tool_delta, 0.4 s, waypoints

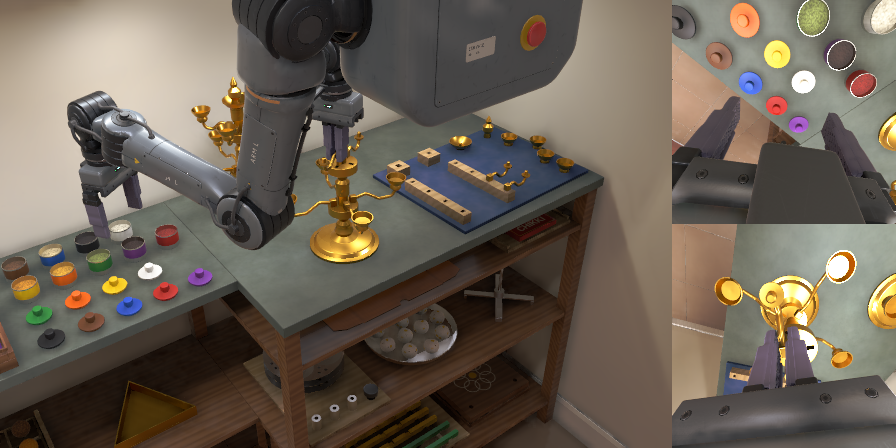R -21 658 1229, 0 100 0, -89 0 46, 11. L -435 728 1134, 0 100 0, 36 0 93, 94. Base. Camera 898, -2 56 83, 100 3 0

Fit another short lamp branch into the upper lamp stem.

R499501501500500500489 L500500500 B500500500
